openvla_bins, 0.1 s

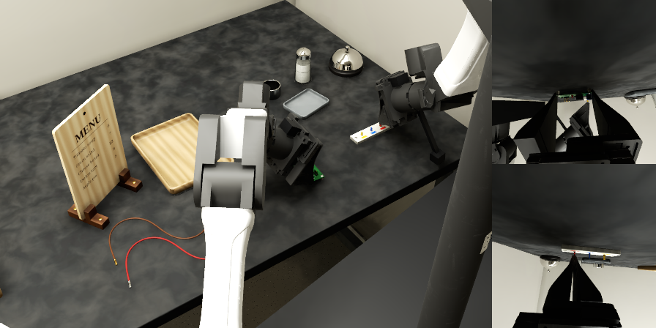R 294 -92 1373, -40 -1 92, -84 40 -36, 0. L 109 16 1284, 71 19 68, -46 -59 66, 59. Camera 903, -4 -73 -68

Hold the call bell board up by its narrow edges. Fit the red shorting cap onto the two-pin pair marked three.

128 124 124 128 127 128 0 128 128 126 126 128 128 166
